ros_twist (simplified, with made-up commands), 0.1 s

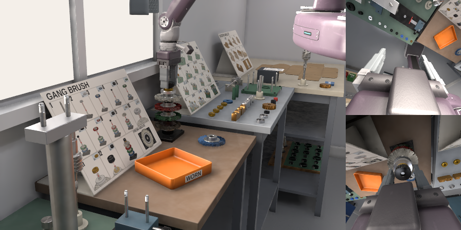R 512 -421 206, 1 0 -100, -37 -93 0, 55. L 467 318 489, 0 0 -100, 0 -100 0, 94. Base. Camera 357 935 497, 10 -95 -29, -99 -11 1

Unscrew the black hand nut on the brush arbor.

right_twist: {linear: {x: 0.000, y: 0.008, z: 0.000}, angular: {x: 0.03, y: 0.00, z: -2.00}}
right_gripper: {position: 0.055}
left_twist: {linear: {x: 0.000, y: 0.000, z: 0.000}, angular: {x: 0.00, y: 0.00, z: 0.00}}
left_gripper: {position: 0.094}
cmd_vel: {linear: {x: 0.000, y: 0.000}, angular: {z: 0.00}}
